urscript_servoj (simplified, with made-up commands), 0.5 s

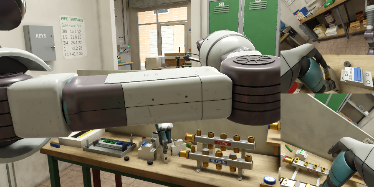R joints 113 58 -83 97 69 -71 41, 811 -331 1183, 0 -1 -100, 100 0 0, 119, tips 21 -14 152, 30 130 154, 6 130 155. L joints 98 12 -86 57 116 -83 -88, 761 -86 952, 0 1 -100, 63 78 1, 22, tips 22 -30 153, 23 -89 154, 9 -55 81. Torso joints 503. Base. Camera -168 -745 1421, 75 64 -19, 64 -77 -5
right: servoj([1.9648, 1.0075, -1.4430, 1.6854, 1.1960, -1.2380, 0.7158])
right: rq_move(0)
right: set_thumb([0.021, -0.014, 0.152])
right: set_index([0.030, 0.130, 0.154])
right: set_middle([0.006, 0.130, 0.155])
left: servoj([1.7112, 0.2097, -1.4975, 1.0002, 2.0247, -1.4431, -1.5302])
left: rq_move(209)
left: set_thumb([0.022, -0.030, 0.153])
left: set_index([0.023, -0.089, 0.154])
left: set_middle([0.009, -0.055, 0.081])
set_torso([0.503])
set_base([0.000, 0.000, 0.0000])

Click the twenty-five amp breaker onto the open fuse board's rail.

right: servoj([1.9667, 1.0088, -1.4421, 1.6885, 1.1959, -1.2397, 0.7172])
left: servoj([1.7399, 0.2284, -1.5010, 1.0413, 2.0432, -1.4417, -1.4940])
left: rq_move(241)
left: set_thumb([0.024, -0.052, 0.147])
left: set_index([0.025, -0.067, 0.149])
left: set_middle([0.009, -0.056, 0.079])
